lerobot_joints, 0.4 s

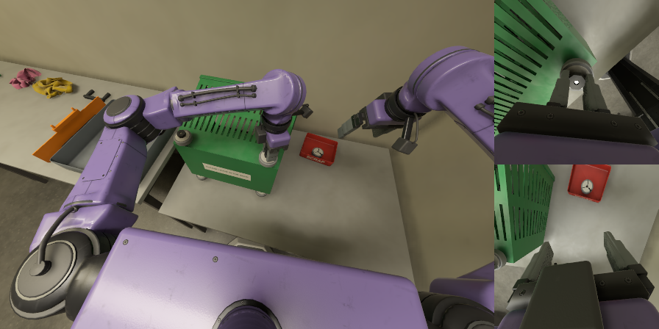R joints 88 67 114 120 -52 -118 81, 478 -253 395, 31 6 -95, 19 -98 0, 90. L joints 90 19 102 104 -42 -127 -116, 409 -11 332, 0 0 -100, -92 -40 0, 26. Torso joints 751. Base. Head 9 60. Camera 116 10 751, 50 8 -86, 16 -99 0
{"right_j1.pos": 88.2, "right_j2.pos": 67.0, "right_j3.pos": 114.3, "right_j4.pos": 119.8, "right_j5.pos": -51.8, "right_j6.pos": -118.5, "right_j7.pos": 80.8, "right_grip.pos": 96, "left_j1.pos": 89.6, "left_j2.pos": 19.0, "left_j3.pos": 102.2, "left_j4.pos": 104.3, "left_j5.pos": -42.2, "left_j6.pos": -127.2, "left_j7.pos": -116.0, "left_grip.pos": 28, "t1.pos": 751.1, "forward.pos": 0.0, "left.pos": 0.0, "turn_left.pos": 0.0, "pan.pos": 9.3, "tilt.pos": 59.6}

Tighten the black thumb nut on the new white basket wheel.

{"right_j1.pos": 88.4, "right_j2.pos": 66.8, "right_j3.pos": 114.3, "right_j4.pos": 119.6, "right_j5.pos": -51.5, "right_j6.pos": -118.8, "right_j7.pos": 81.0, "right_grip.pos": 96, "left_j1.pos": 85.9, "left_j2.pos": 18.3, "left_j3.pos": 106.0, "left_j4.pos": 104.3, "left_j5.pos": -41.3, "left_j6.pos": -133.0, "left_j7.pos": -135.7, "left_grip.pos": 0, "t1.pos": 749.5, "forward.pos": 0.0, "left.pos": 0.0, "turn_left.pos": 0.0, "pan.pos": 9.2, "tilt.pos": 59.6}
